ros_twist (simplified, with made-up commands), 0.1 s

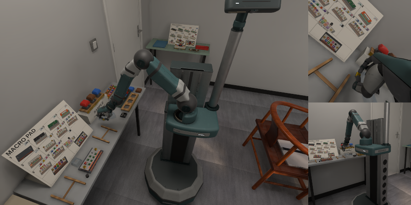R 47 -563 833, 5 -7 -100, -13 -99 6, 4, tips 18 33 107, 19 59 108, 6 45 64. Base. Camera 765 -63 1691, -74 -13 -65, -18 98 1

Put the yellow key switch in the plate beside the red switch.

twist: {linear: {x: 0.000, y: 0.000, z: 0.000}, angular: {x: 0.00, y: 0.00, z: 0.00}}
gripper: {position: 0.000}
thumb: {thumb_x: 0.000, thumb_y: 0.000, thumb_z: 0.000}
index: {index_x: 0.000, index_y: 0.000, index_z: 0.000}
middle: {middle_x: 0.000, middle_y: 0.000, middle_z: 0.000}
cmd_vel: {linear: {x: 0.290, y: 0.000}, angular: {z: -0.05}}
